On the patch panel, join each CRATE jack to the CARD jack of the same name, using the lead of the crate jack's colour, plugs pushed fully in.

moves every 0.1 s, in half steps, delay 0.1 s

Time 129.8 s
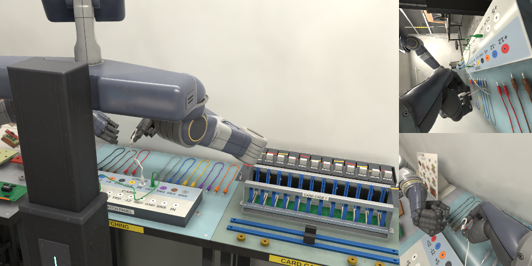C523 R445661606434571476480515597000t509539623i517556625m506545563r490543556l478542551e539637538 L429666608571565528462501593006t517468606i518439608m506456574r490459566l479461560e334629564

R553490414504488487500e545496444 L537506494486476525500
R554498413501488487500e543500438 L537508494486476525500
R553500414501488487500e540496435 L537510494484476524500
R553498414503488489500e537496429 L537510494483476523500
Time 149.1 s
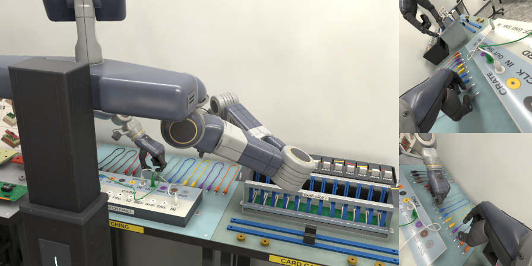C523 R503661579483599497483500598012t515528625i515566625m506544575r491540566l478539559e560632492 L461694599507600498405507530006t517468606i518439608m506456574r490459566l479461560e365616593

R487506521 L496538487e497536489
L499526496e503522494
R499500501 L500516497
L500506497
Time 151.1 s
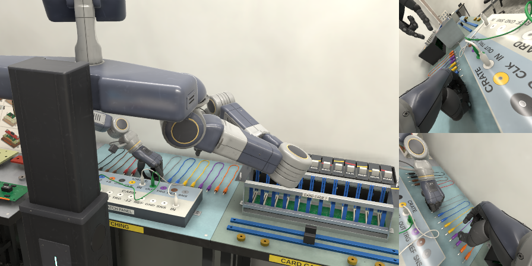C523 R501662584483598497483500598012t515528625i515566625m506544575r491540566l478539559e560633498 L460703596510599497405511530000t518463605i520448607m507456572r490459564l478461558e363624590

Lt500497499m500500497r500500497l501499498
L500502497m500500497l500500498
Lm500500497r500500497l500500498
Li500502499m500500497r500499498l500500498
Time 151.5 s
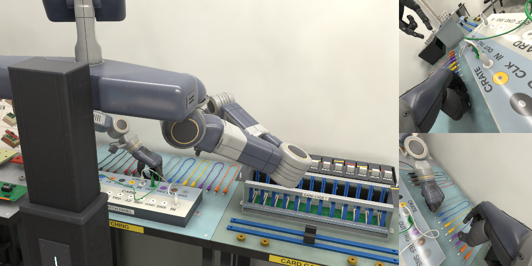C523 R501662584483598497483500598012t515528625i515566625m506544575r491540566l478539559e560633498 L460703596510599497405511530000t518462605i520448607m507456568r490459561l479460555e363624590

Li500503499r500499498l500499498
Lm500499498
Lr499499499l500499499
hold
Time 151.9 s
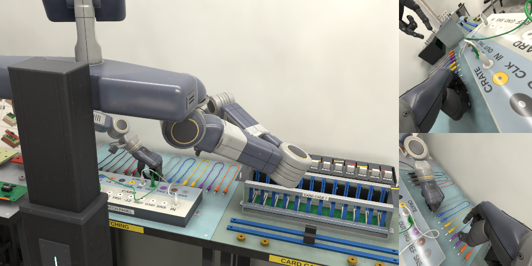C523 R501662584483598497483500598012t515528625i515566625m506544575r491540566l478539559e560633498 L460703596510599497405511530000t518462605i519448607m507456565r490459559l479460553e363624590

Lt500497500m500500501
Ll500500501
hold
L500502500
hold
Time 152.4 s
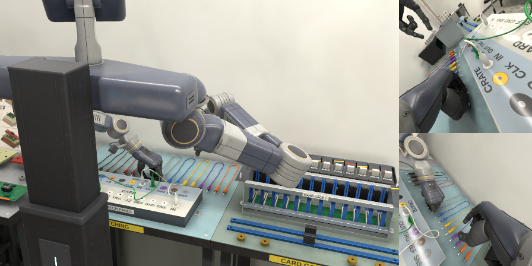C523 R501662584483598497483500598012t515528625i515566625m506544575r491540566l478539559e560633498 L460703596510599497405511530000t518462606i519448607m507455566r490458558l478459553e363624590

hold
Lt500497499r500500501
Lm500501501
hold
hold
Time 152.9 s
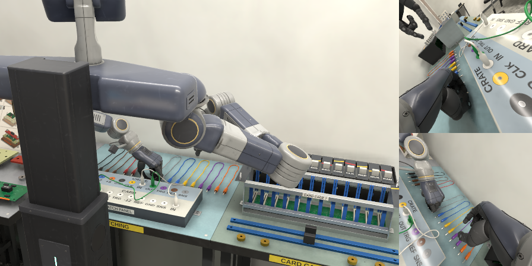C523 R501662584483598497483500598012t515528625i515566625m506544575r491540566l478539559e560633498 L460703596510599497405511530000t518462605i519448607m507456566r490458559l478459554e363624590

L500484500m500500501
L504464501503502500500
L514456506511512500500
L524458510518522499500t501496498i501505497
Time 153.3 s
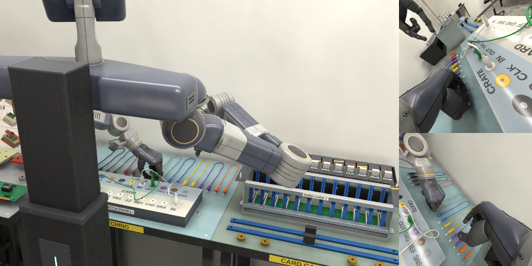C523 R501662584483598497483500598012t515528625i515566625m506544575r491540566l478539559e560633498 L461699597510599498405510531000t517462606i519448608m507456567r490458559l478459554e363622591

L527462513521526499500m500500499e530472518
L528466514523528497500
L528470514524528496500t500494497i501506496m500499498r500500498l501500498
L528472514521526493500
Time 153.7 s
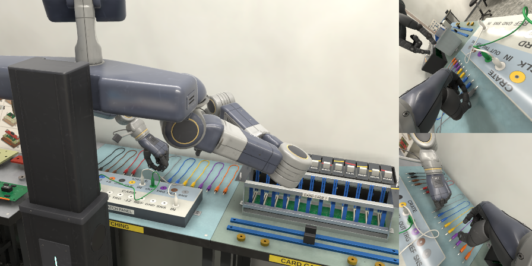C523 R501662584483598497483500598012t515528625i515566625m506544575r491540566l478539559e560633498 L467691600512599511413505549000t518462606i519448608m507456567r490458559l478459554e368616594

L525474514523526489500t501493497i502507496m500500497r500499497l500499498
L524476513523526486500
R501500507497500506500 L524478513520526483500m500499498l500499499e507514499
R506502520494502514500 L524482513518524482500
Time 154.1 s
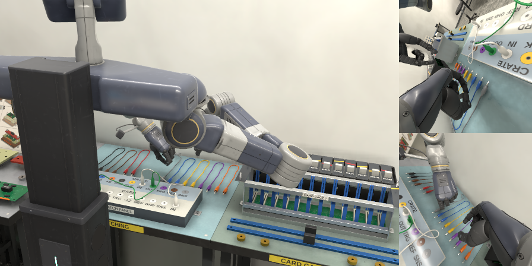C523 R501662584483598497483500598012t515528625i515566625m506544575r491540566l478539559e560633498 L473685604523594524425501566000t518462606i523449607m507456564r490457557l478458552e371617595

R508502537491504523500 L523484511517524480500
R511502545490504527500 L521486513517524480500
R511504551489504531500 L521486513517522477500
R513506552487504532500 L521488513516522476500
